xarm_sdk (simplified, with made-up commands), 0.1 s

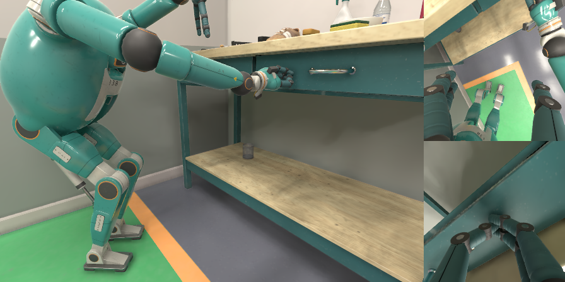R 790 -87 568, 79 60 6, -52 63 57, 0, tips 0 0 142, 12 -2 143, -12 -2 144. L 492 -68 724, 12 19 -97, 16 -97 -18, 126, tips 0 76 146, 12 -74 146, -12 -74 147. Camera 525 -943 599, -2 95 -30, 100 1 -3
right.set_servo_cartesian([790.2, -87.0, 568.0, 84.0, 54.9, 122.4])
right.set_gripper_position(0)
right.move_thumb(0.0, -0.4, 141.6)
right.move_index(11.5, -2.1, 142.8)
right.move_middle(-11.5, -2.1, 143.7)
left.set_servo_cartesian([491.6, -67.9, 723.8, -169.8, -8.3, 7.8])
left.set_gripper_position(850)
left.move_thumb(0.0, 75.6, 145.8)
left.move_index(11.5, -74.0, 146.4)
left.move_middle(-11.5, -73.8, 146.6)

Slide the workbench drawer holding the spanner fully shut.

right.set_servo_cartesian([796.1, -83.0, 567.1, 83.8, 55.0, 122.0])
right.move_thumb(0.0, 20.2, 127.8)
right.move_index(11.5, -18.2, 133.8)
right.move_middle(-11.5, -19.0, 133.7)
left.set_servo_cartesian([493.7, -67.1, 722.9, -169.8, -8.2, 7.8])
left.move_thumb(0.0, 75.4, 145.3)
left.move_index(11.5, -74.2, 146.3)
left.move_middle(-11.5, -73.9, 146.3)
